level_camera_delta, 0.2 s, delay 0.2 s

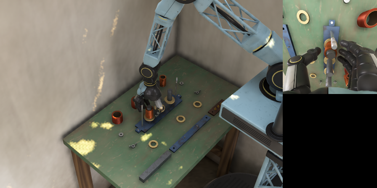R 32 1368 1284, 0 100 0, -74 0 68, 57, tips 0 -41 176, 30 39 178, 0 39 178, -30 39 178. Camera 2269, -1 70 71, 100 1 0

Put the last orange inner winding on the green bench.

R500502499500500500501t500500500i500500500m500500500r500500500
